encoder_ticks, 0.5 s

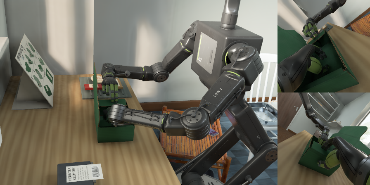R joints 26 23 -11 75 102 -84 -80, 474 -118 77, 3 65 -76, 6 75 65, 45, tips 15 16 124, 24 77 125, 6 77 125, -10 40 66, -22 39 60. L joints 53 28 -68 73 110 -54 -72, 489 20 23, 0 -30 -95, 2 95 -30, 24, tips 16 -27 124, 24 -67 125, 6 -67 125, -10 -40 66, -21 -39 60. Torso joints 393. Base. Camera 699 1161 739, -24 -87 -42, -97 23 7
2339,2304,1924,2906,3209,1091,1141,45,15,16,124,24,77,125,6,77,125,-10,40,66,-22,39,60,2652,2368,1272,2874,3299,1431,1234,24,16,-27,124,24,-67,125,6,-67,125,-10,-40,66,-21,-39,60,393,0,0,2048

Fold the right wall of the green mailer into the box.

2376,2332,1829,2975,3057,1122,1256,43,15,17,125,23,77,125,6,77,125,-10,40,66,-21,39,60,2634,2360,1274,2851,3304,1432,1204,44,11,-8,126,24,-67,125,6,-66,125,-10,-40,66,-21,-39,60,393,0,0,2048
